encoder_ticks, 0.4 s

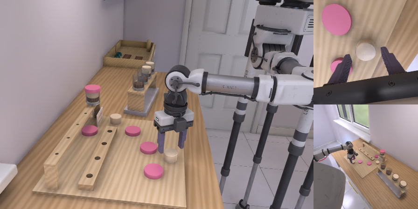R joints -62 90 93 109 90 88 49, 712 62 60, -1 0 -100, -99 11 1, 61. Torso joints 677. Base. Camera 1143 601 515, -51 -75 -42, -84 53 7
1346,3077,3101,3284,3074,3047,2607,61,677,0,0,2048

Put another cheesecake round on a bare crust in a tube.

1349,3059,3130,3281,3102,3026,2606,61,678,0,0,2048
